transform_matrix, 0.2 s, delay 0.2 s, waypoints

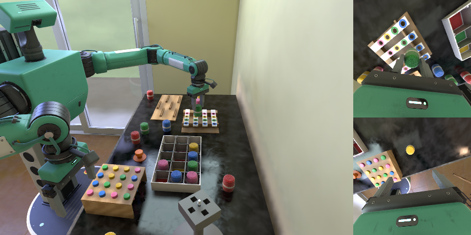R 509 -415 241, 0 0 -100, 0 -100 0, 110. L 678 302 131, 1 0 -100, -57 -82 0, 42. Base. Camera 873 -715 684, -25 82 -51, 96 28 -4
right matrix: 1.000 0.000 -0.002 0.509 0.000 -1.000 0.001 -0.415 -0.002 -0.001 -1.000 0.241; gripper: 0.110
left matrix: 0.819 -0.574 0.007 0.678 -0.574 -0.819 0.000 0.302 0.006 -0.004 -1.000 0.131; gripper: 0.042
base: 0.000 0.000 0.000

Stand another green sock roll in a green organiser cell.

right matrix: 1.000 0.000 -0.001 0.509 0.000 -1.000 0.000 -0.415 -0.001 0.000 -1.000 0.241
left matrix: 0.819 -0.574 -0.001 0.658 -0.574 -0.819 0.005 0.204 -0.003 -0.004 -1.000 0.124; gripper: 0.038
base: 0.000 -0.001 0.000
